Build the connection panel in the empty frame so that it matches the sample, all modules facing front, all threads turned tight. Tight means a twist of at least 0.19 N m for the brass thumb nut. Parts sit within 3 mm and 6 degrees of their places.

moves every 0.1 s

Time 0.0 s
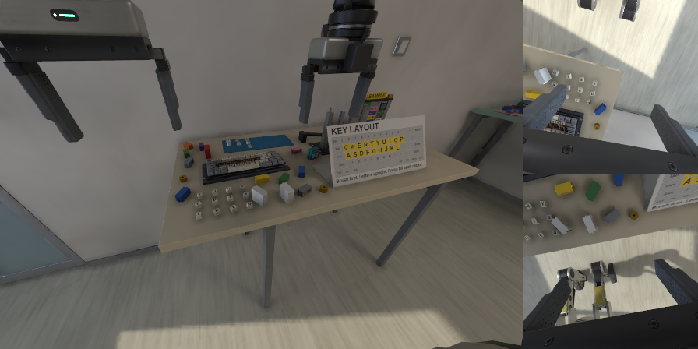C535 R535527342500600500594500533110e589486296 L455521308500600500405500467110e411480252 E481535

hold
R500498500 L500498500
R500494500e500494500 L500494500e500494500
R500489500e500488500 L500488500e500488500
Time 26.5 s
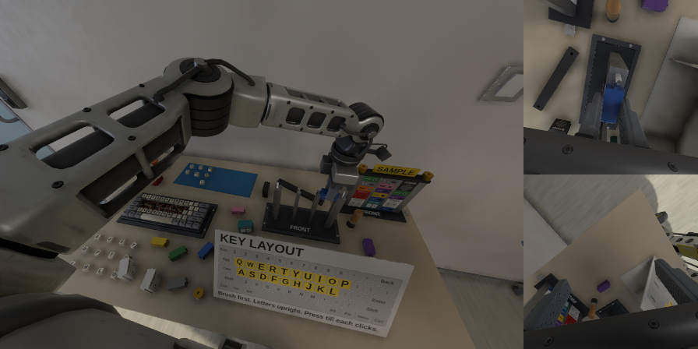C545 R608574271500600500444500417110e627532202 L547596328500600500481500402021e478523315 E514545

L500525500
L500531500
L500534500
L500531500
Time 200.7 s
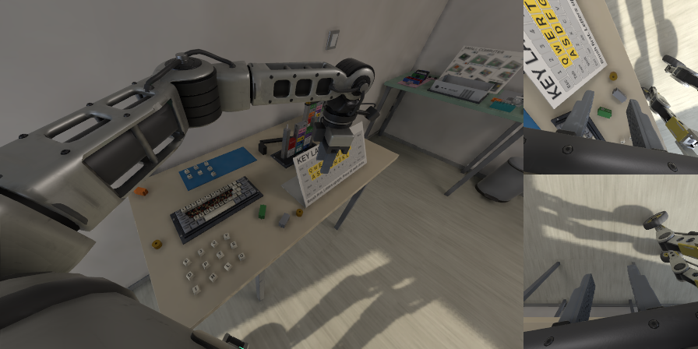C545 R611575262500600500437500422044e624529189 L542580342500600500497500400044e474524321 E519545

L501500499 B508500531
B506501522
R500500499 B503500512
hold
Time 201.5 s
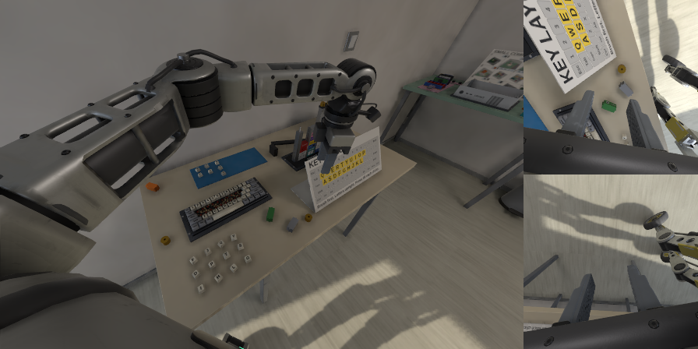C545 R611574262500600500437500422044e624529191 L542580342500600501497501400044e473524322 E519545

hold
L492502501500496500500
L482504503500490500500
L467508506500483500500
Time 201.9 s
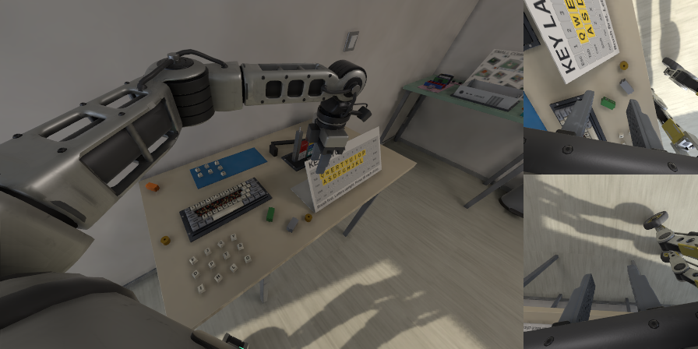C545 R611575262500600500437500422044e624529191 L537581343500600501507501400044e469524323 E519545

L455510508500476500500
L444513510500470500500
L438514511499467500500
L435514511499466500500
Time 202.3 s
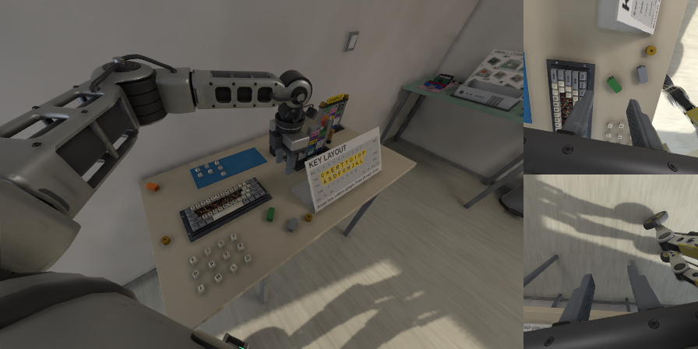C545 R611575262500600500437500422044e624529191 L512586347500600500550500413044e447526326 E519545

L435514511500466500500
L436515511500465500500
L436515511500465500500
L435515512499466500500
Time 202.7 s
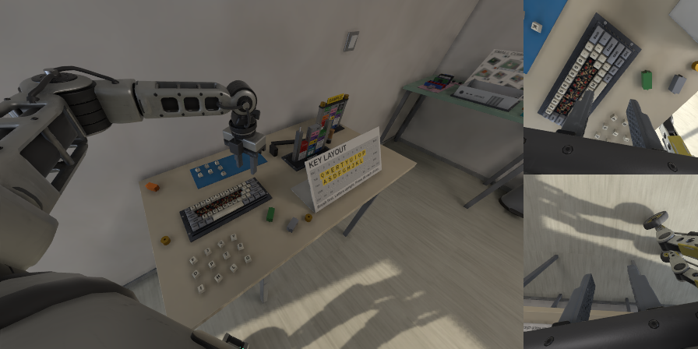C545 R611575262500600500437500423044e624529191 L485593352500600500586500450044e423528321 E519545

L435515512499466501500
L435514511500465501500e461501479
L436514511500465500500
L436514512500466500500
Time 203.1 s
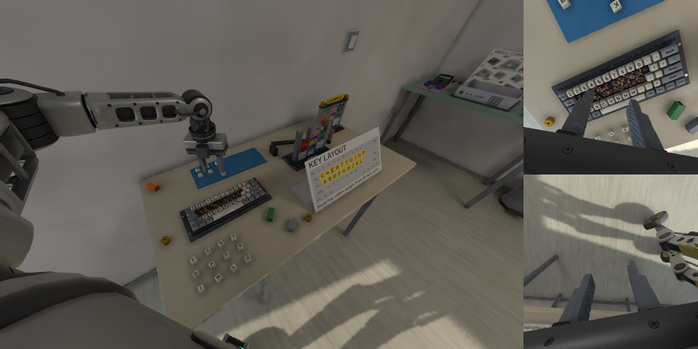C545 R611575262500600500437500422044e624529192 L456599357500600499600500500044e405530312 E519545

L436515512500466500500
L436514511500466501500
L436514511500466501500
L436514512500466500500
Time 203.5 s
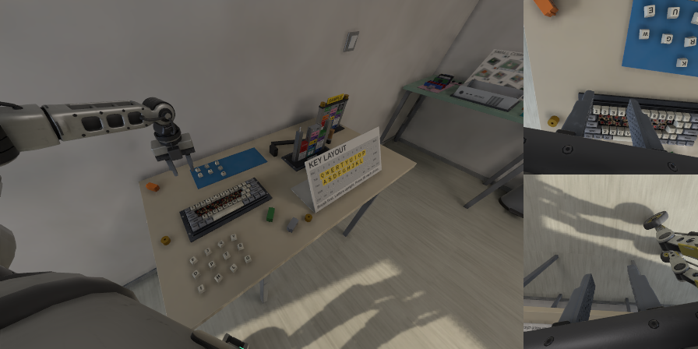C545 R611575262500600500437500422044e624529192 L429605362500600499587500549044e394532302 E519545

L435515512501466500500
L435515512501466501500
L437514511500466501500
L443513510500469500500
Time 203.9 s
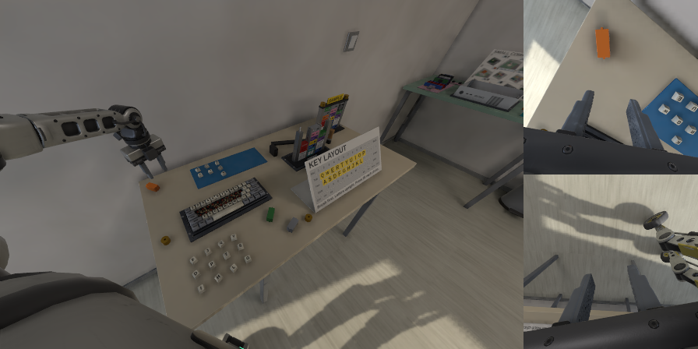C545 R611575262500600500437500422044e624529191 L401612366500600499552500585044e391534299 E519545

L451513509500474500500e506504507
L468515506500483501500
L485515504501492501500
L495510501
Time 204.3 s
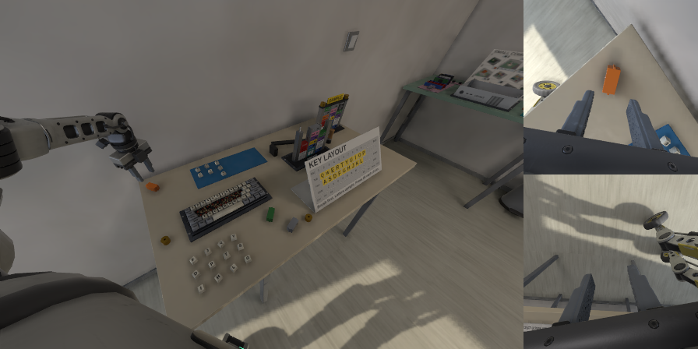C545 R611575262500600500437500423044e624529191 L389618368500600500532500595044e393536301 E519545

hold
L500500500
L500500500500500500500
hold
L500501500
L501508500
L501517500
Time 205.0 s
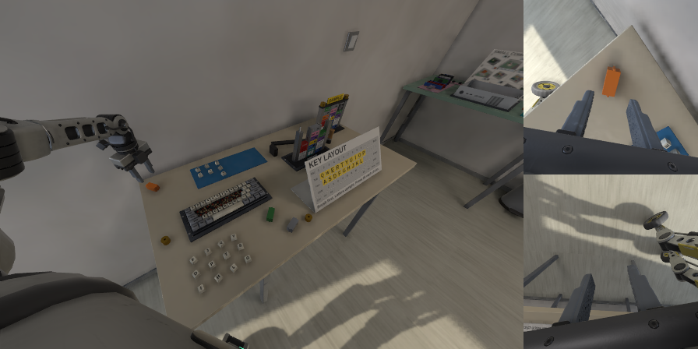C545 R611575262500600500437500422044e624529192 L389619368500600500532500595044e394537302 E519545

L501528500
L502534500
L501529500
L500520500
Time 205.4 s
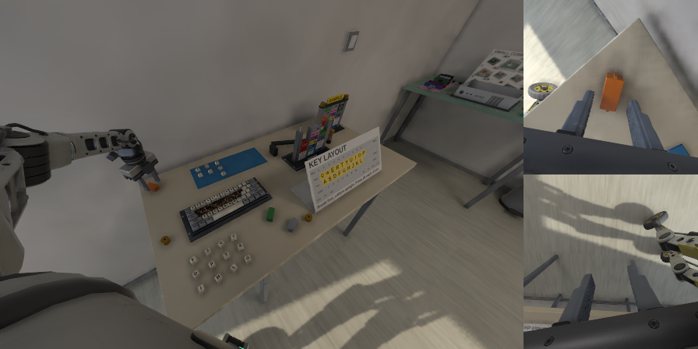C545 R611575262500600500437500422044e624529191 L390631368500600500532500595044e399544305 E519545

L500510500
L500503500
hold
hold
L500500500500500500460
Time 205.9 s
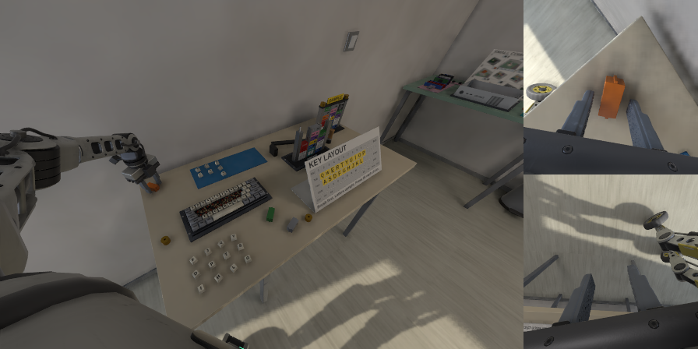C545 R611575262500600500437500422044e624529192 L390634368500600500532500595044e400545306 E519545

L500500500500500500460
L500500500500500500473
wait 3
L500499500
L501493499500501500500
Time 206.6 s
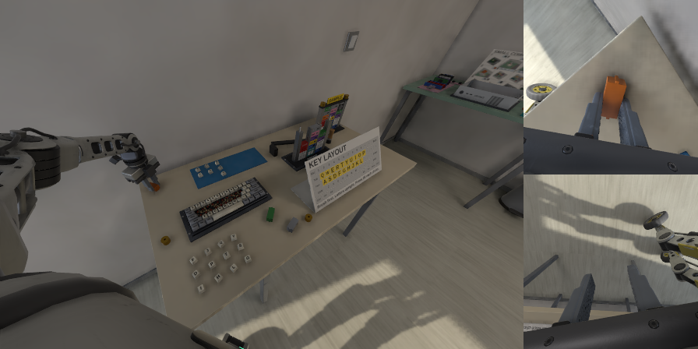C545 R611575262500600500437500422044e624529192 L390634368500600500533500595021e400545306 E519545

L505486498500504500500
L517482496500513500500
L531482493499524500500
L542480490499532500500
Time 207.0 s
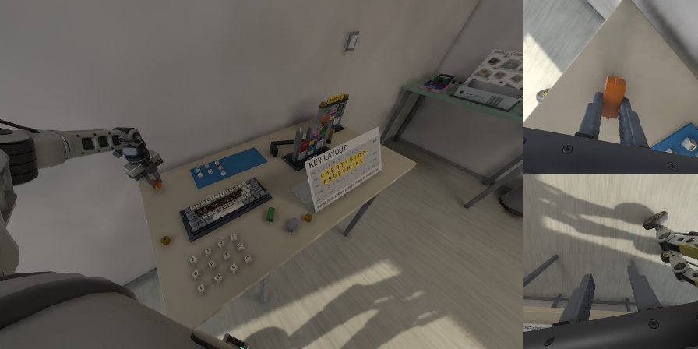C545 R611575262500600500437500423044e624529192 L397627367500600500550500586021e395540302 E519545

L548479489500536500500
L550478488500537500500
L550479488500537499500
L550479489499538499500
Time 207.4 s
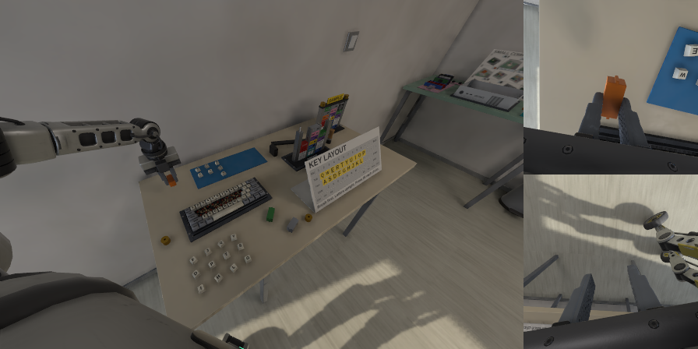C545 R611575262500600500437500423044e624529192 L418618362500600500588500548021e392535300 E519545

L550479489499538500500e506491508
L551478489500538500500
L550478488500538500500
L550479488500537500500
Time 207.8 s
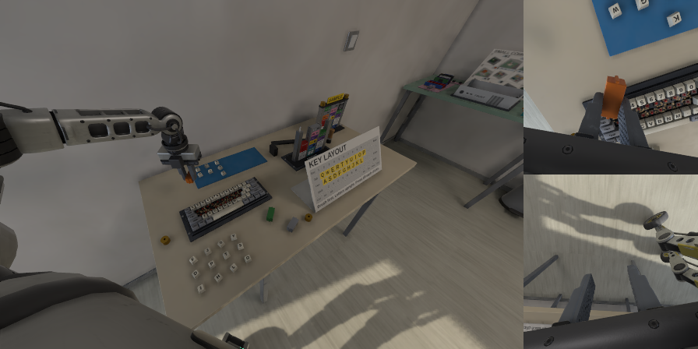C545 R611574262500600500437500422044e624529192 L439608357499600500600501492021e395532304 E519545

L550479488499537499500
L550478488499538499500
L550478489500538500500
L550478489500537500500
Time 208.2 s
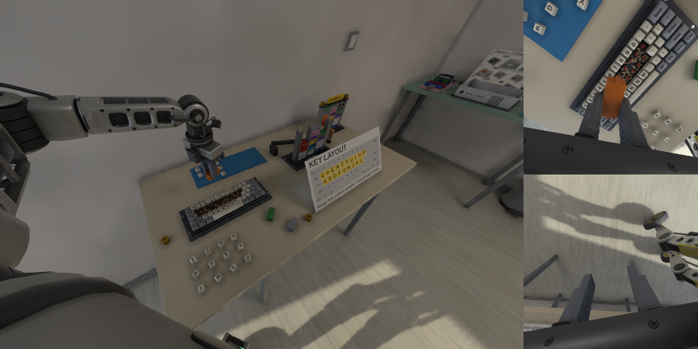C545 R611574262500600500437500422044e624529192 L461599352500600500580501440021e403530311 E519545

L550479488500537500500
L550479488500538500500e531490518
L549479489500538500500e535488518
L549478489499537500500
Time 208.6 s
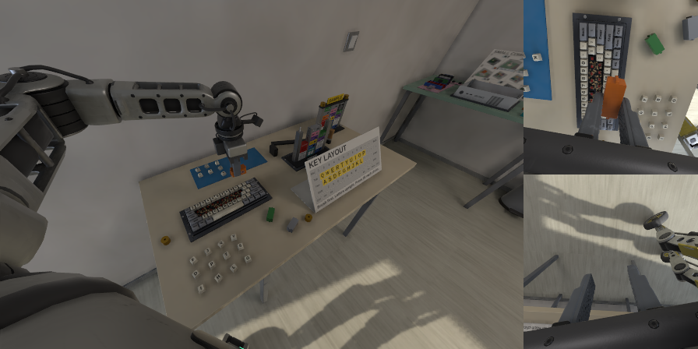C545 R611575262500600500437500422044e624529192 L480591348499600501541501409021e417527319 E519545

L549479489499537499500
L545480490500534499500
L538484491500529500500
L527488493500521500500
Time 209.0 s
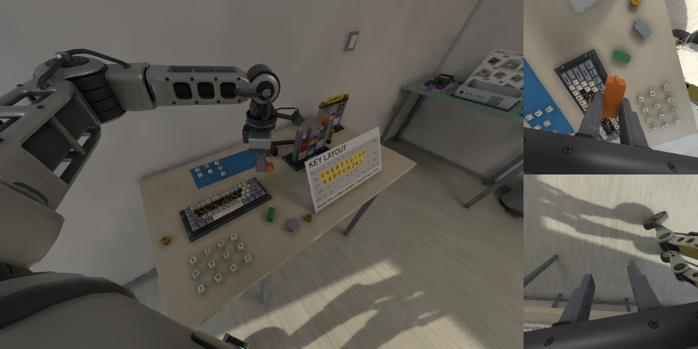C545 R611575262500600500437500422044e624529192 L502582343500600500485500401021e432523324 E519545

L517492496500513499500
L508496499500506499500
hold
hold
